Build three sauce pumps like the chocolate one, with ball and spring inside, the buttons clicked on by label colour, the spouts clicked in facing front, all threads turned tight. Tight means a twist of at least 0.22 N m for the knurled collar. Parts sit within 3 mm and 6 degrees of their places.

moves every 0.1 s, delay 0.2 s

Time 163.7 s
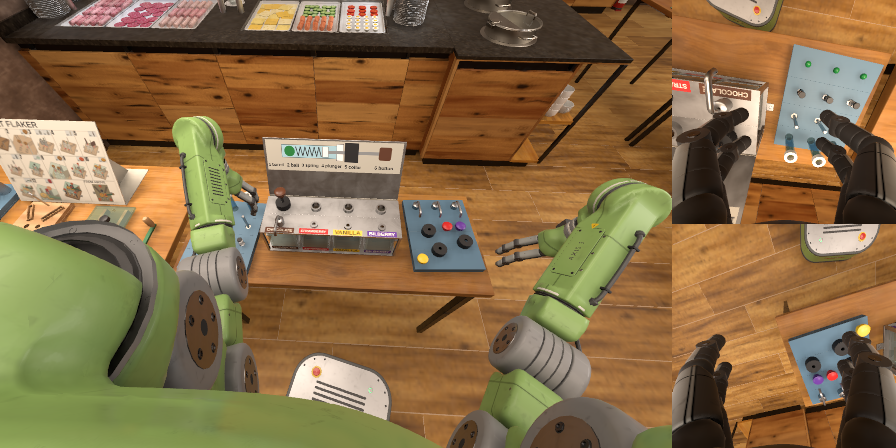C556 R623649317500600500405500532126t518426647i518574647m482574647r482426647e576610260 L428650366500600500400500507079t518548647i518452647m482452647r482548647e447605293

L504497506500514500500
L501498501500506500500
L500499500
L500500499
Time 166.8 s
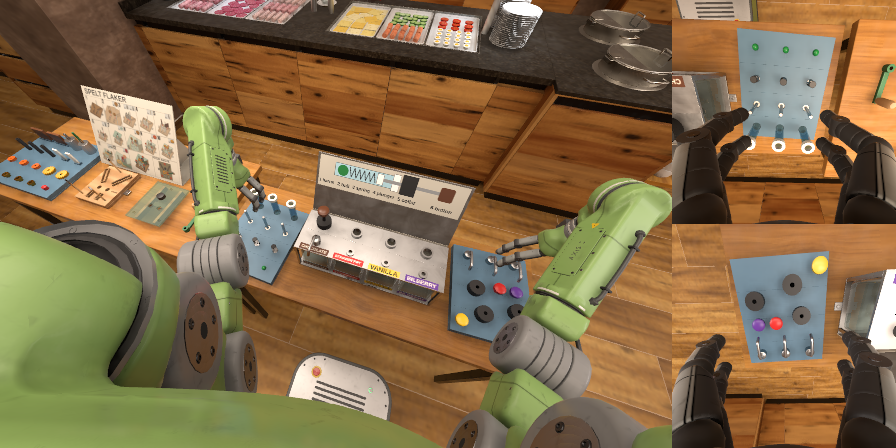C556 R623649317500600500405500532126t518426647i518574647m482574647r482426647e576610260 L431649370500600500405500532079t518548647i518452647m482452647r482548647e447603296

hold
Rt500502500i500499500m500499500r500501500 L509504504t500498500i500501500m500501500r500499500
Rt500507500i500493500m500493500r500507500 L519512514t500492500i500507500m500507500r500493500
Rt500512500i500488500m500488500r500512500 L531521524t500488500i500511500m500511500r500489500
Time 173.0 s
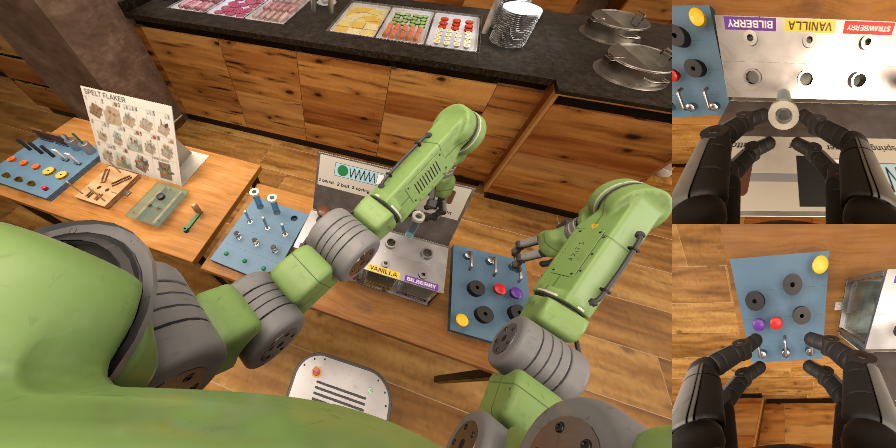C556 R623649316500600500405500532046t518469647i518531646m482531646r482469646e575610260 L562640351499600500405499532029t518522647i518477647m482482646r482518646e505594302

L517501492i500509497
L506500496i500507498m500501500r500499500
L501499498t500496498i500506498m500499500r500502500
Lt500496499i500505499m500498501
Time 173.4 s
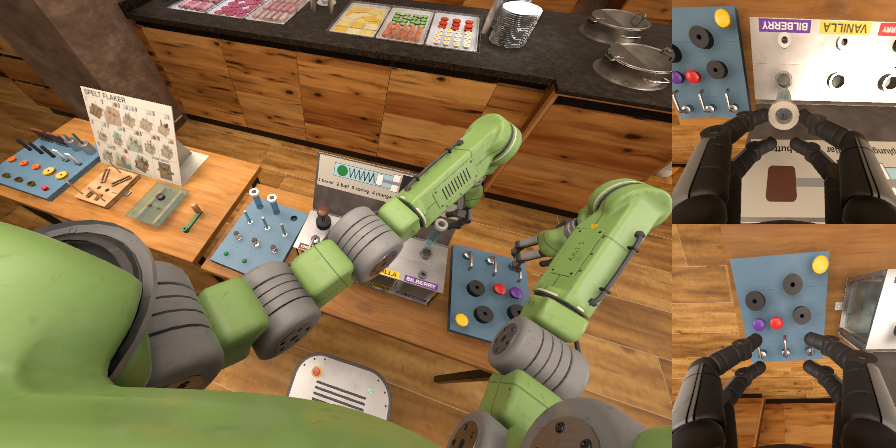C556 R623649317500600500405500532046t518469647i518531646m482531646r482469646e575610260 L571641348499600500405499532028t518522647i518477647m482484645r482515645e511593301

Lr500503500
Lt500495499i500508498m500501500r500499500
Lt500494498i500509497m500502499r500497499
Lr500497499
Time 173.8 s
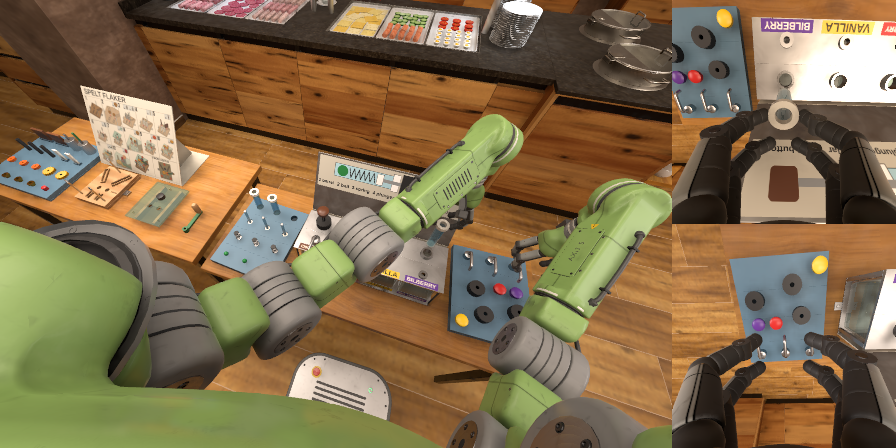C556 R623649317500600500405500532046t518469647i518531646m482531646r482469646e575610260 L572641348500600500405500532029t518522647i518477647m482483646r482517645e511593301

L497499500i500508498r500499500
L496498500t500495499
hold
hold
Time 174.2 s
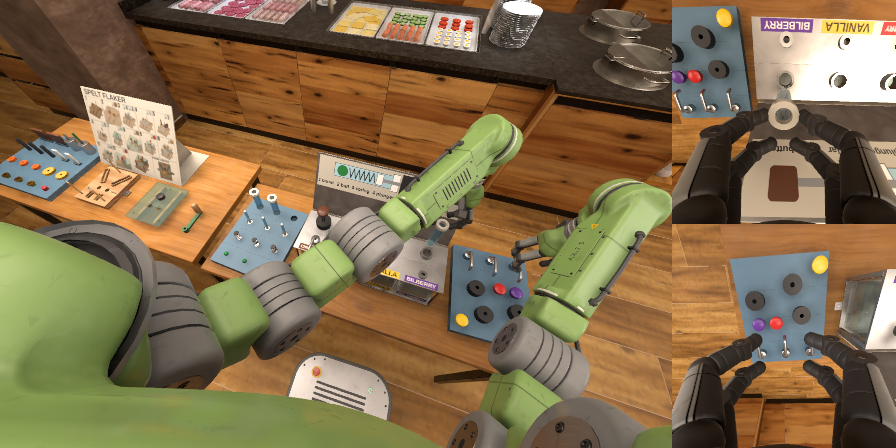C556 R623649317500600500405500532046t518469647i518531646m482531646r482469646e575610260 L571641348500600500405500532028t518522647i518477647m482485645r482515645e511593301

hold
L491502495498500495500
L483505491496500489500
L479506489496500487500i500507498m500499500r500501500
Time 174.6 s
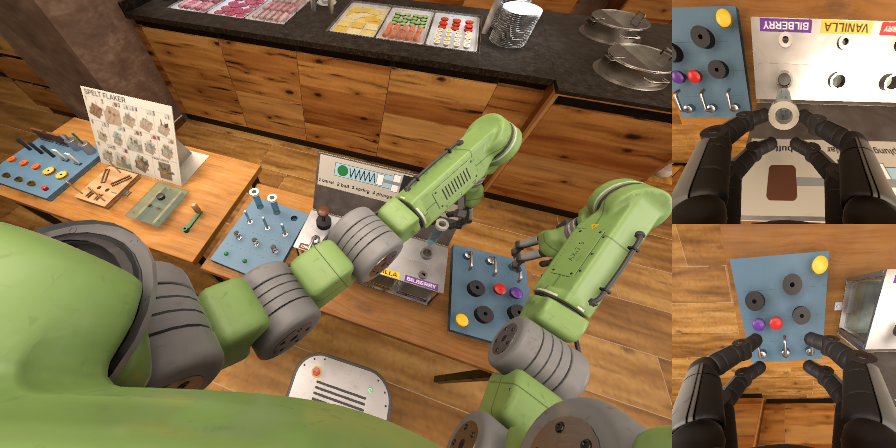C556 R623649317500600500405500532046t518469647i518531646m482531646r482469646e575610260 L570641347503600499405503532029t518522647i518477647m482485645r482515645e508595301

L481504490496500488500t500496499i500506499m500498501
L489504493497500493500i499505499r500502501
L496504497
L498504500m500499500
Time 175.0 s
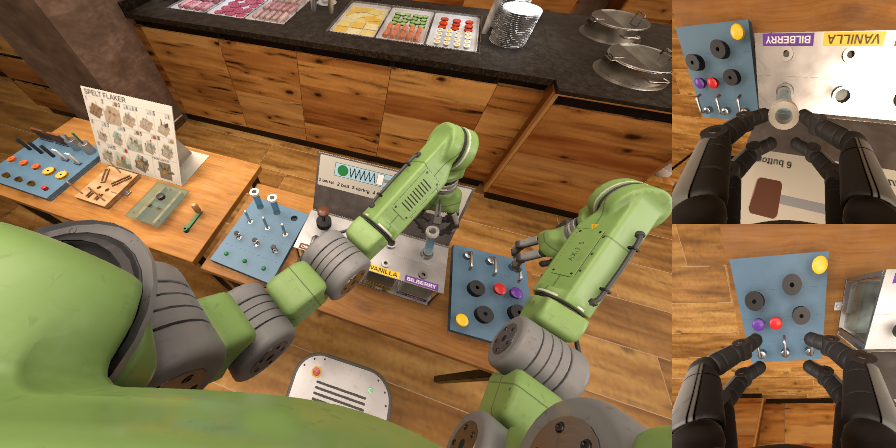C556 R623649317500600500405500532046t518469647i518531646m482531646r482469646e576610260 L564643343520598494407520532029t518522647i518477647m482483646r482516645e498607298

L498502501500500501500m500499500r500501500
L502499498502500505500t500497499m500498500r500501500
L508498496503500510500i499505499
L512499494504500513500t500496499
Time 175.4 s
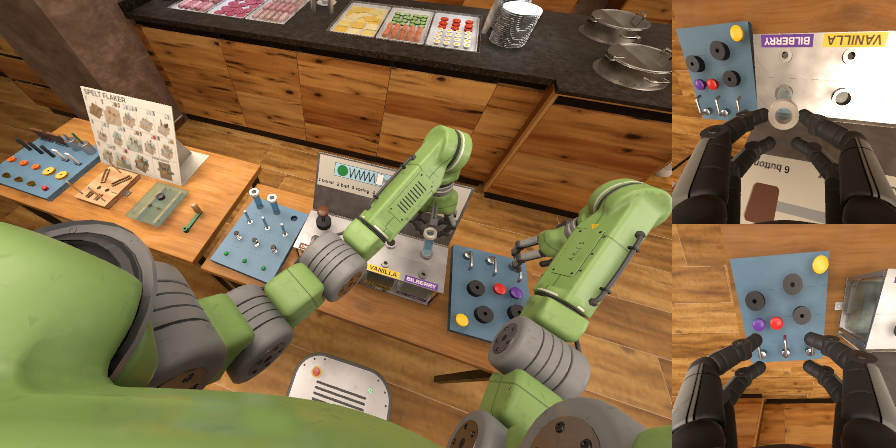C556 R623649316500600500405500532046t518469647i518531646m482531646r482469646e575610260 L564645343516599495407517532029t518522647i518477647m482482646r482517646e499606297

L513501494505500512500t500494498i499508498m500503499r500498499
L508511496503500507500i499508498
L502522498
L498533499i499508498
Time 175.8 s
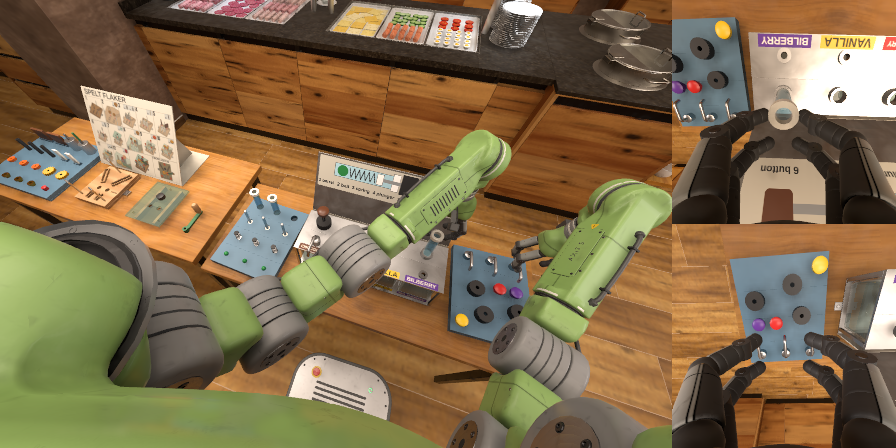C556 R623649317500600500405500532046t518469647i518531646m482531646r482469646e575610261 L569647342500600500405500532029t518522647i518477647m482483645r482517645e507600297

L497539500
L498537500501500500500
L500530499i499509497m500501500r500498499
L500520499t500494498i499510497m500502500
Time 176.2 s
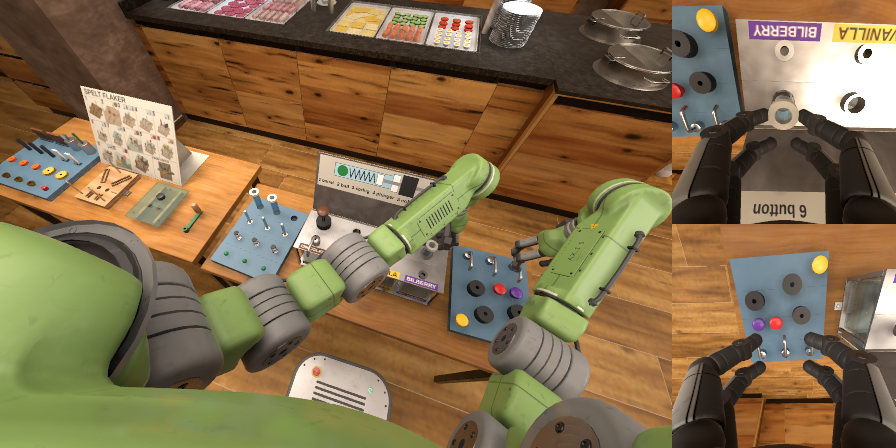C556 R623649317500600500405500532046t518469647i518531646m482531646r482469646e575610260 L569663342499600500405499532028t518521647i518477647m482484645r482516645e507607296

L499509499t500493498i499511496m500503499r500497499
L498502499t500494498i499509497m500501500r500499500
L498500499t500495498i499507498m500499500r500501500
Lt500495499i499507499r500502501
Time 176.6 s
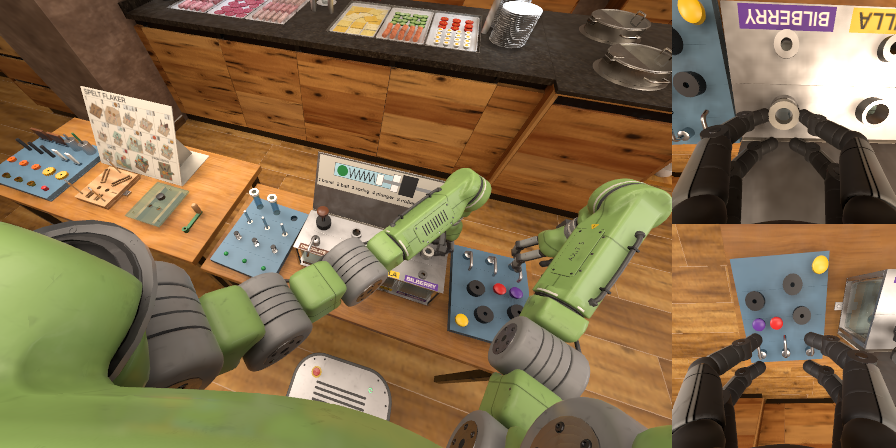C556 R623649317500600500405500532046t518469647i518531646m482531646r482469646e575610260 L569669342499600500405499532028t518522647i518478647m482486644r482514644e507610296

hold
Lt500494499i499509498r500499500
Li499509497r500499500
Lt500497499i500504499
Lt500500499i500499500r500501500
Lt500501500m500499500r500502500
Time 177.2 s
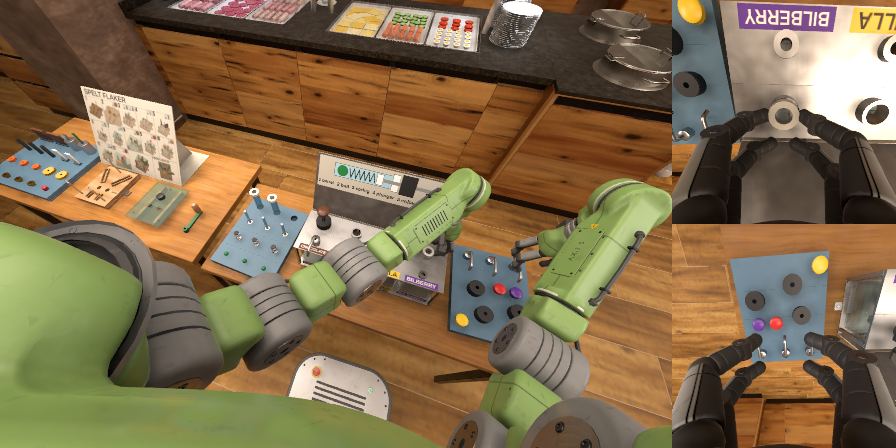C556 R623649317500600500405500532046t518469647i518531646m482531646r482469646e575610260 L569668342499600500405499532029t518522647i518477647m482485645r482514645e507610296

Lt500502500i500498500m500498500r500503500
Lt500502500i500498500m500497500r500503500
Lt500503500i500497500m500496500r500504500
Lt500506500i500494500m500490501r500510501
Lt500505500i500496500m500490501r500510501
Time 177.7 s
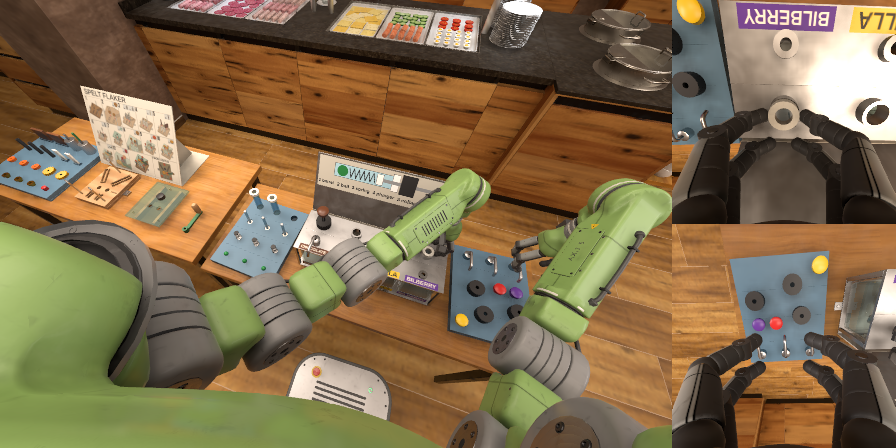C556 R623649317500600500405500532046t518469647i518531646m482531646r482469646e575610260 L569669342499600500405499532034t518525647i518474647m482482645r482518645e507610296

L498493500m500492501r500508501
L496482500m500495501r500505501
L487470501
L474459502t500499500i500501500
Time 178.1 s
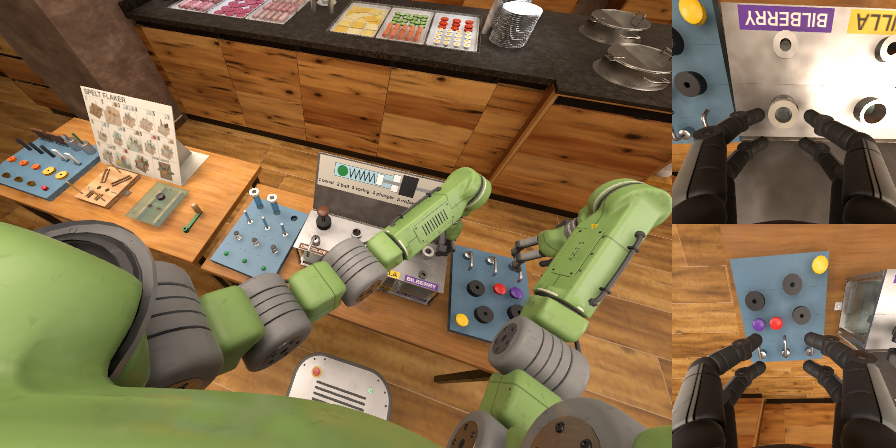C556 R623649317500600500405500532046t518469647i518531646m482531646r482469646e575610260 L569665342500600500405499532043t518530647i518470647m482473646r482527646e506609296

L461458504
L450464506
L442476507
L438489508
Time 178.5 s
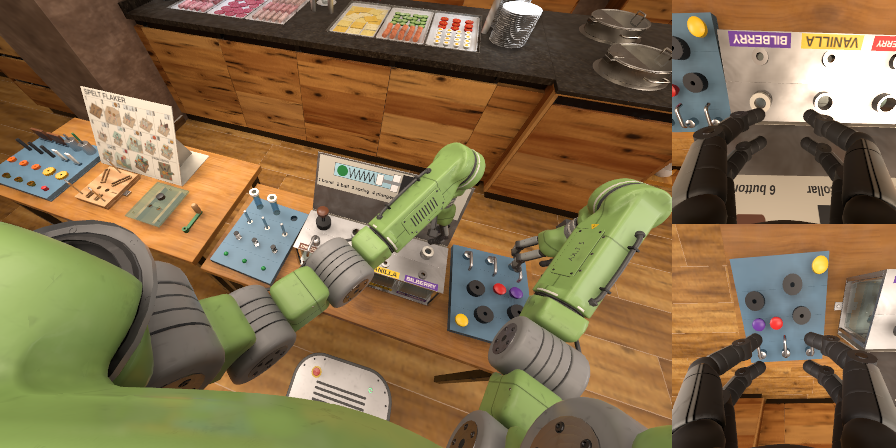C556 R623649317500600500405500532046t518469647i518531646m482531646r482469646e575610260 L553649344500600501405500532041t518529647i518471647m482471646r482529647e497607295

L437498508
L436500508
L436500507
L435500507
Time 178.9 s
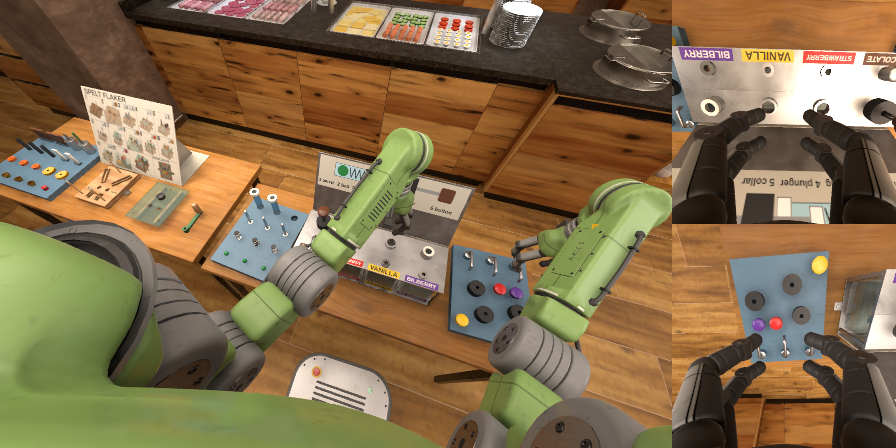C556 R623649317500600500405500532046t518469647i518531646m482531646r482469646e575610260 L527646348501600501405500532041t518529647i518471647m482471646r482529647e481609290

L435500508
L435500508
L435501508
L436500508
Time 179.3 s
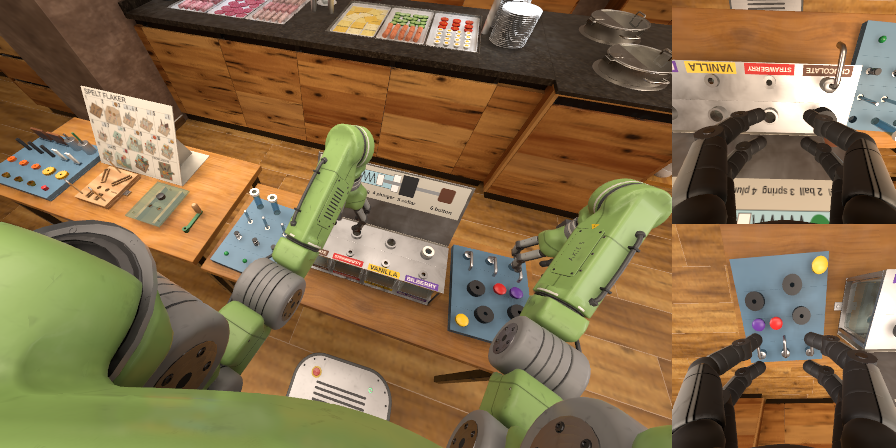C556 R623649317500600500405500532046t518469647i518531646m482531646r482469646e576610261 L500646351501600501405500532041t518529647i518471647m482471646r482529647e468609285

L436503506
L437510503
L444522497
L453537490
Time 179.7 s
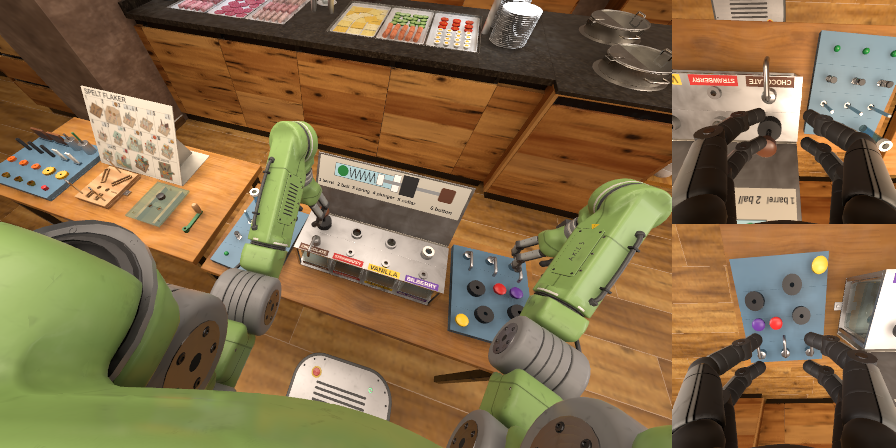C556 R623649317500600500405500532046t518469647i518531646m482531646r482469646e576610261 L472648354501600500405500532041t518529647i518471647m482471646r482529647e459609282

L460548485
L465550483
L467550483
L468550483
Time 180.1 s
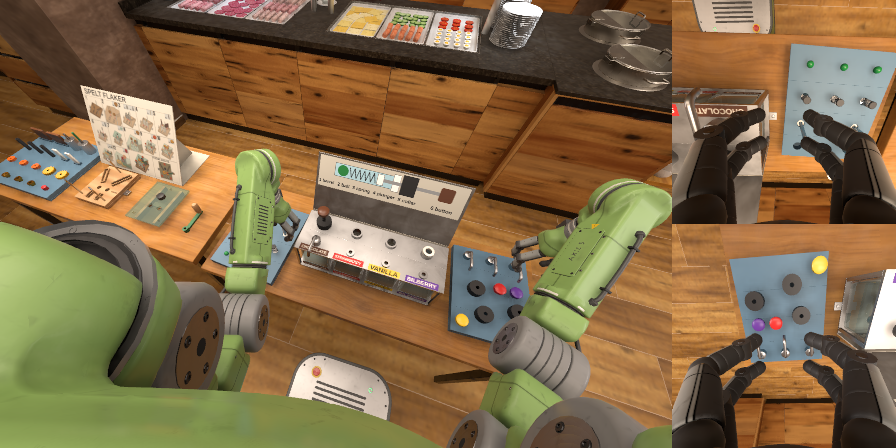C556 R623649317500600500405500532046t518469647i518531646m482531646r482469646e576610261 L454667349500600500405500532041t518529647i518471647m482471646r482529647e455621274

L471545485
L478535488
L485523491
L492512495
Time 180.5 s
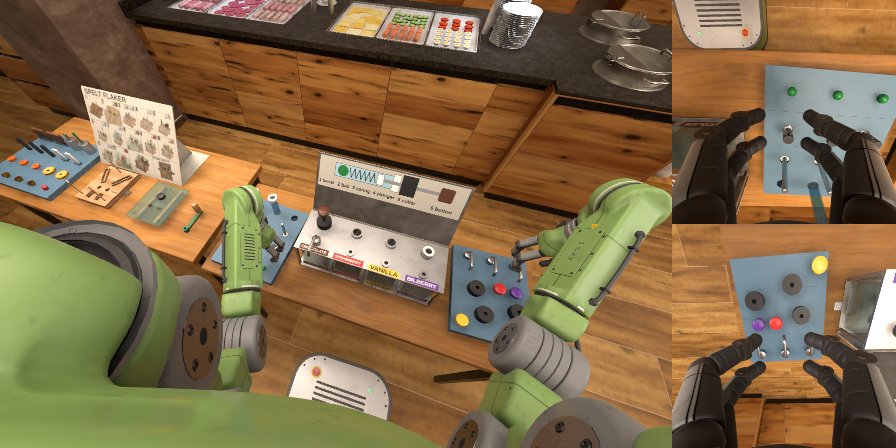C556 R623649317500600500405500532046t518469647i518531646m482531646r482469646e576610261 L442686343500600500405500532041t518529647i518471647m482471646r482529647e454629267

L496505497
hold
hold
hold
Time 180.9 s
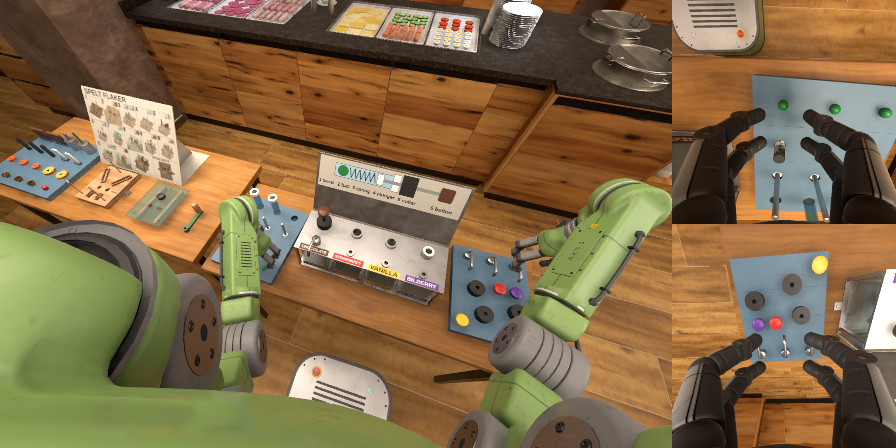C556 R623649317500600500405500532046t518469647i518531646m482531646r482469646e576610261 L440690342500600500405500532041t518529647i518471647m482471646r482529647e454630266

hold
hold
L501500499
hold
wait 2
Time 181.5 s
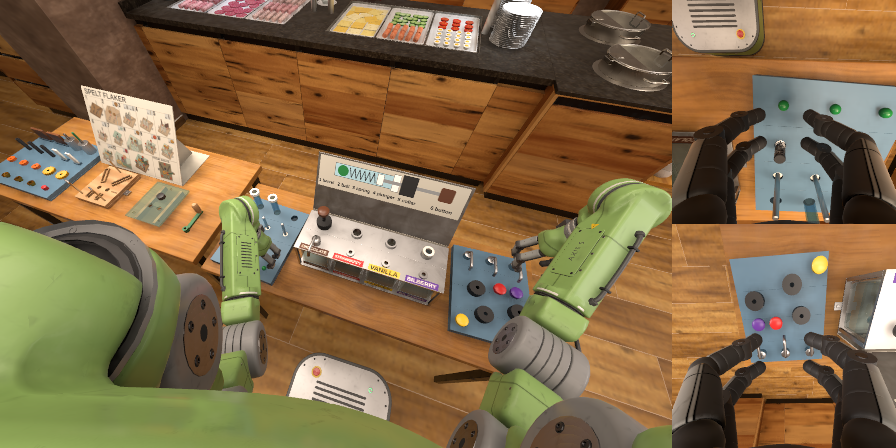C556 R623649317500600500405500532046t518469647i518531646m482531646r482469646e576610261 L440690342499600500405499532041t518529647i518471647m482471646r482529647e454630266

L500507500
L500515500
L499517500
L499516500
L500511499
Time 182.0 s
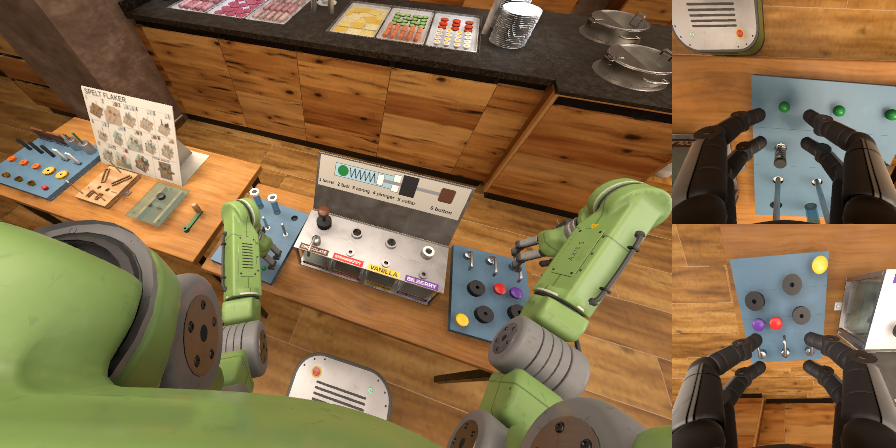C556 R623649317500600500405500532046t518469647i518531646m482531646r482469646e576610261 L440694342500600500405500532041t518529647i518471647m482471646r482529647e454631266

L500506499
hold
L499501499
hold
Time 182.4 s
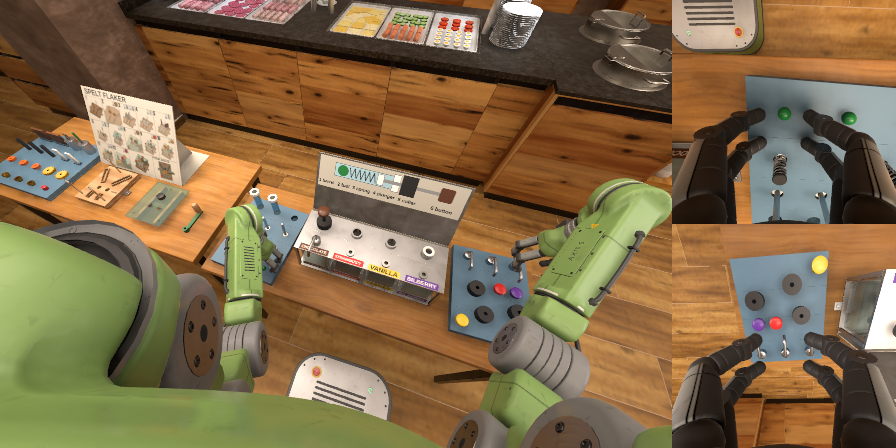C556 R623649317500600500405500532046t518469647i518531646m482531646r482469646e576610261 L440698342500600500405500532041t518529647i518471647m482471646r482529647e454632266

hold
Lt500493500i500506500m500505500r500494500
L499501498500500500500t500488500i500512500m500511500r500489500
Lt500487500i500512500m500512500r500488500
Lt500488500i500512500m500512500r500488500
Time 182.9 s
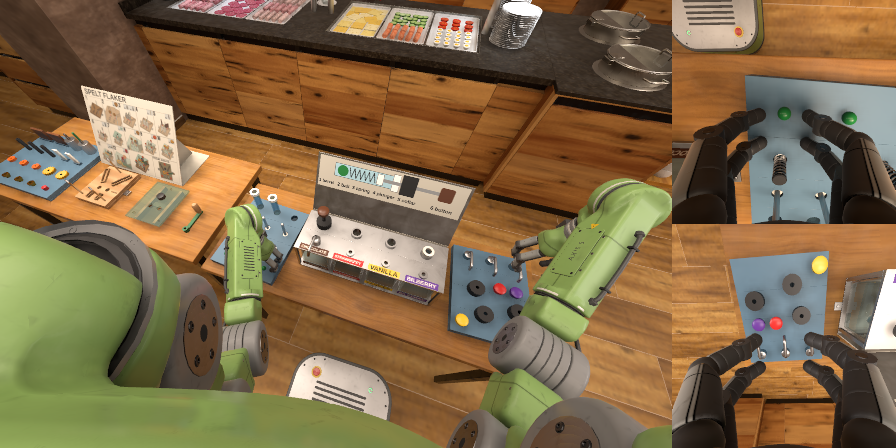C556 R623649317500600500405500532046t518469647i518531646m482531646r482469646e576610261 L440698342500600500405500532032t518523647i518475647m482475647r482524647e454632266

Lt500494500i500506500m500505500r500495500
L499501499t500496500i500505500m500505500r500495500
Lt500497499i500504499m500503499r500497499
Lt500492496i500510496m500509496r500491496
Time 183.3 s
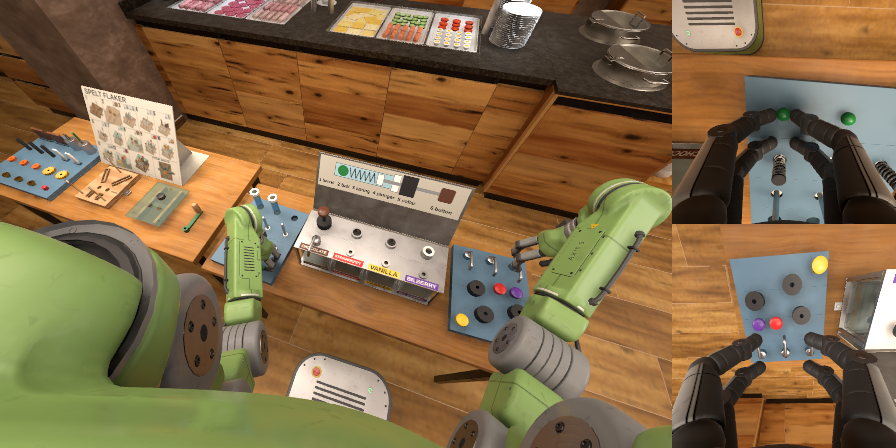C556 R623649317500600500405500532046t518469647i518531646m482531646r482469646e576610261 L440698342500600500405500532013t518513647i518484647m482485647r482515647e454632266

Lt500488495i500516493m500513494r500486494
Lt500488494i500517492m500513494r500487494
Lt500488495i500517493r500491496
L500498499
